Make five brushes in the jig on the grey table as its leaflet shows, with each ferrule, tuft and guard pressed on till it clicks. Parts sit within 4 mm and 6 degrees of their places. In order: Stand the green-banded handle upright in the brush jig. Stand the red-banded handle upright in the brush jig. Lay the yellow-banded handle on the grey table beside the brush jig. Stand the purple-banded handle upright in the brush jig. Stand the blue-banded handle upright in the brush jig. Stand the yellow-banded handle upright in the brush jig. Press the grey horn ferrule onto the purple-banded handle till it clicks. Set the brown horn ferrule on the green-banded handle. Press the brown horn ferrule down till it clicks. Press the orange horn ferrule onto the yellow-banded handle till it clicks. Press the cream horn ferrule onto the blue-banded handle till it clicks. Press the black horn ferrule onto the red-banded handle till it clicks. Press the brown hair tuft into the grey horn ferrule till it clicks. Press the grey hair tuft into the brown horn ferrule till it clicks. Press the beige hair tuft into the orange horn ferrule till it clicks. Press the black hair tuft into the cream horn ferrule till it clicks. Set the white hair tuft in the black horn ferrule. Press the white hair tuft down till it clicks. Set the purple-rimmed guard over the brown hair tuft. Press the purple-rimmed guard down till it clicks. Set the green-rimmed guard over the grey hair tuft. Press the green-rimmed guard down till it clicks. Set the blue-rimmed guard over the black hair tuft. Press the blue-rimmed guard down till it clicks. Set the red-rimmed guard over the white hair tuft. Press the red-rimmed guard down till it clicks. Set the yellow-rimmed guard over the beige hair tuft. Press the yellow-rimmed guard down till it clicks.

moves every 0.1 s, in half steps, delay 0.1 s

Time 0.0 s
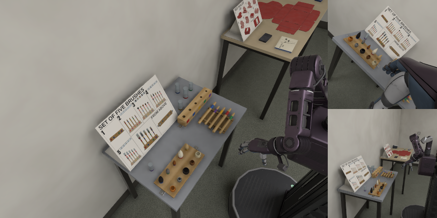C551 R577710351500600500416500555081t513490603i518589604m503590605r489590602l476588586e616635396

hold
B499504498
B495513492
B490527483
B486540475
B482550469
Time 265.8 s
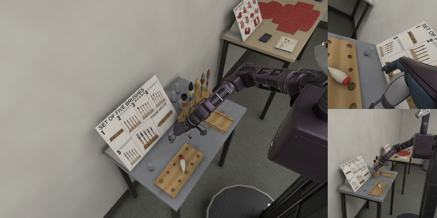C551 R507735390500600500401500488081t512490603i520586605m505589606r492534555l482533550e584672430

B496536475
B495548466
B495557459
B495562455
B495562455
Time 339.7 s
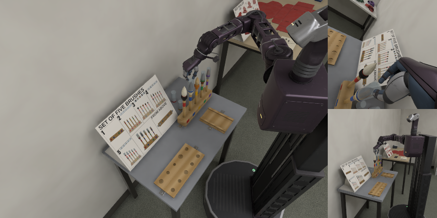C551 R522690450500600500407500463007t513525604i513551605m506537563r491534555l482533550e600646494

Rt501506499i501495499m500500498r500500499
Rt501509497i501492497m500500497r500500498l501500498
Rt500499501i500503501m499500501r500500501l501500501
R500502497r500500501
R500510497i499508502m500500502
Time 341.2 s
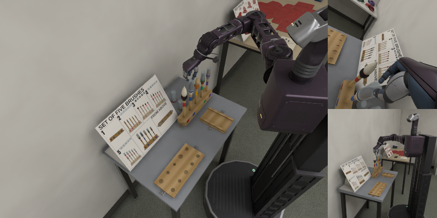C551 R522691450500600500407500463004t513527604i513551605m506537562r492534555l482533550e600647494

Rt500492501i500508501r500501500
Rt500486501i499514501m500500501r500500501l500500501
Rt500487500i499513501l500500501
hold
Ri500503500
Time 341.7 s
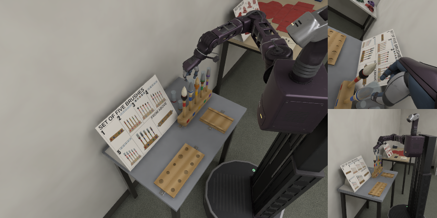C551 R522690450500600500407500463023t513515604i512564605m506537563r492534556l482533550e600646494

hold
hold
hold
hold
R500508497
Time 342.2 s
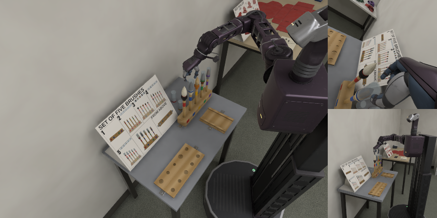C551 R522690450500600500407500463024t513514604i513565605m506537563r492534556l482533550e600646494

R500516497
R500518497
R500516497t500505500i500495500
R501512498
Ri500495500
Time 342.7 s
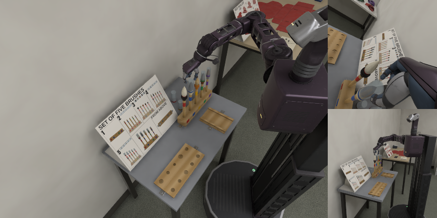C551 R522694450500600500407500463020t513517604i513561605m506537563r492534556l482533550e600647494

Rt500504500i500495500
R500500497t500504500i500495500
Rt500499500i500499500
Rt501504499i501495498m500500499r500500499l500500499
R500494497t501509498i502490497m500500497r500500497l500500498
R500490497t501513497i502488497l501500498
R500490497m500500497l501500498
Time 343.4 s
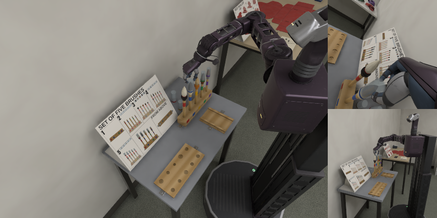C551 R522694450500600500407500463016t513519604i513557605m506537561r492534554l482533549e600647494

Rt501513497m500500497r500500498l501501498
Rr500500498
Rm500500497r500500498l500500498
Ri501488497r500500498l500500498
R500502497
R500504497m500500498r500500498l500500498
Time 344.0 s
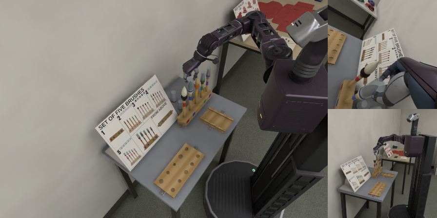C551 R522693450500600500407500463015t513520604i513557605m506537556r492533551l482534546e600647494

R500506497t500506499i500494499m500500499r500500499l500500499
R501506498t500501500i501500500m500500501r500500501l500500501
Rt500498500i501502500e502494501
Rt500496500i501504500m500500501
R500490497t500499500i500501500
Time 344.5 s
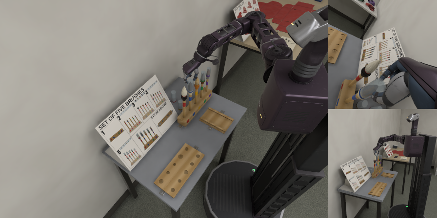C551 R522694450500600500407500463018t513518604i514559605m506537556r492533551l482534546e600646494

R500478497t500498500i500503500
R498472503500498500500t500496500i499505500m500500503r500500502l500500501
R494474511m500500504
R488494523500496500500t500496500i499504500m500500505l500500501
R478518536500494500500r500500502l500500501
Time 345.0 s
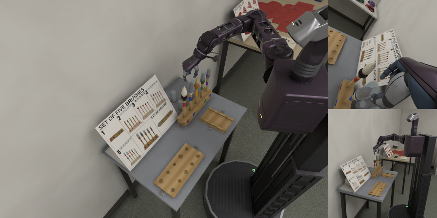C551 R522690451500600500408500462024t513514604i513565605m506537558r492533552l482534547e601646494

R470542547500490500500l500500501
R466562557500488500500r500500502l500500501
R462576559500488500500m500500501l501499503
R460584557502488501500l501499502
R459588552502488501500
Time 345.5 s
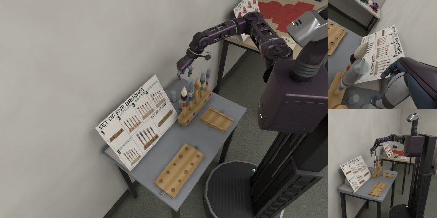C551 R515701463500600499411500454027t513512604i513566605m506537562r492533555l482533548e597648494

R460590550502488501500e450530490
R461590546502488501500
R463592543502486501500
R468590533502488501500
R474582525502488501500
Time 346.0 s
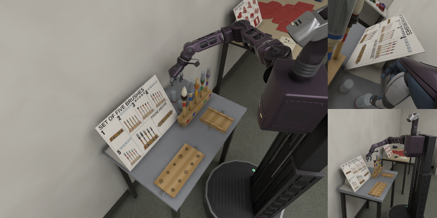C551 R504726477500600499417500444027t513512604i513566605m506537562r492533555l482533550e582660489

R482566517502492501500
R491548508502494501500
R498530503
hold
hold
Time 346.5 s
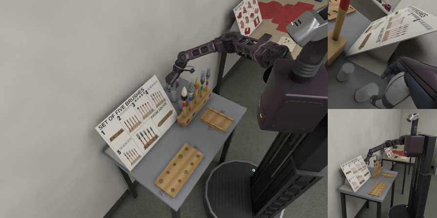C551 R500739480500600499420499440027t513512604i513566605m506537562r492533555l482533550e576668485

hold
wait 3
R501496498
hold
hold
hold
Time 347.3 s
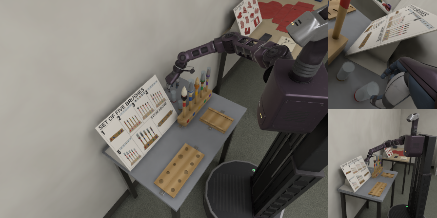C551 R500739480500600500420500440027t513512604i513566605m506537562r492533555l482533550e576668485

R501518496
R501538496
R501544496
R501532498
R501516498
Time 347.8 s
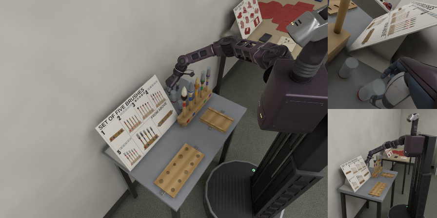C551 R500746480500600499420500440027t513512604i513566605m506537562r492533555l482533550e575671483

R501504498
hold
Rt500505500i500495500
hold
R501500498t500505500i500495500
Rt500504500i500495500
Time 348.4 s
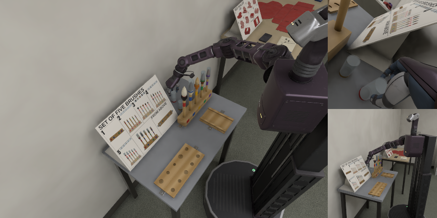C551 R500747480500600500420500440021t513516604i513562605m506537562r492533555l482533550e574673482

Rt500504500i500495500
Rt500499500i500497500
Rt500504499i500495499
Rt500509499i501491498m500500497r500501498l500500498
R500496497t501514497i502488497r500500497
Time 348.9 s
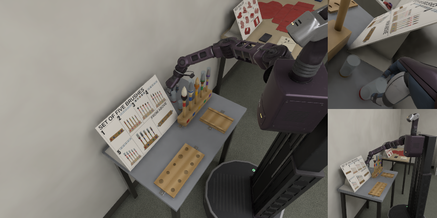C551 R500747480500600500420500440019t513517604i512559605m506537562r492533555l482533550e574673482

R500484497
R502468497t502514497i502487497m500500497r500500498l501500498
R506446492r500500498
R506428485m500500497r500500498l501501498e523452527
R510410473m500500497r500500498l500500498
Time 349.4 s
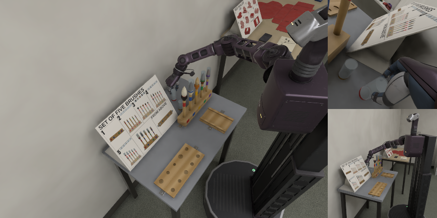C551 R501740479500600500420500440017t513519604i513559605m506537558r492533551l483533547e577667486

R513400465
R518394459t501513497m500500498r500500498l500500498
R518394456m500500498
R519396451
R518396449
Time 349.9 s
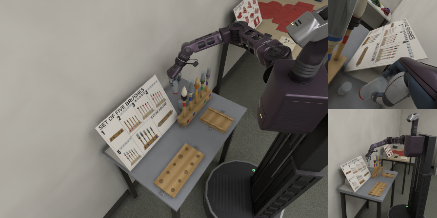C551 R504718472499600500420500440017t513518604i513559605m506537554r492533549l482533544e585656491

R516400448m500501499r499501499l500501499
R516400445
R517402443e505468504
R518400441
R518404439r500501499l500501500
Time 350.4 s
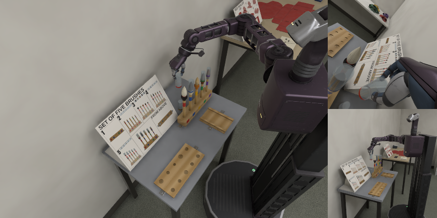C551 R509690457499600500420500440017t513519604i513559605m506538553r491534548l482534543e589646493

R518410436
R516422438
R516436442
R513460450
R510486460
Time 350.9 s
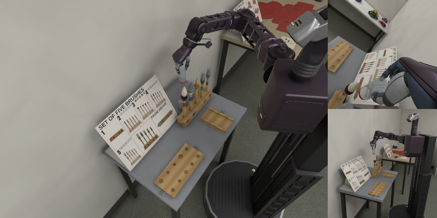C551 R513670443499600500420499440017t513519604i513559605m506538553r491535547l482535543e585642492

R506508472
R504520485
R502518494
hold
hold
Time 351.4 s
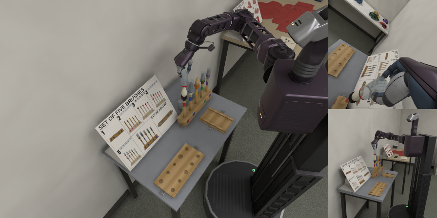C551 R514672438500600500420500439017t513519604i513559605m506538553r491535547l482535543e584643492

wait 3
R500500497
hold
R500500497
hold
hold
R501502496
R501506496502500501500
R501518496
R500528497
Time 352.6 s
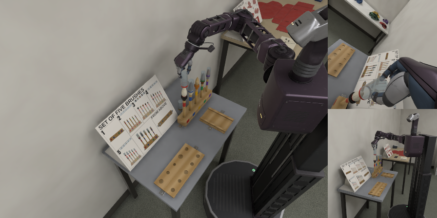C551 R514673438499600500420499439017t513519604i513559605m506538553r491535547l482535543e584643492

R501538498
R501542498
R501546498t502513498r500501500
R501546496
R501540496
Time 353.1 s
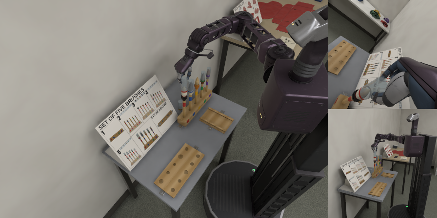C551 R514682438499600500420500439018t513519604i513559605m506538553r491535547l482535543e585646492

R500534497
R501524498
R501516498
R501510498
R500508497t501510498i501490498
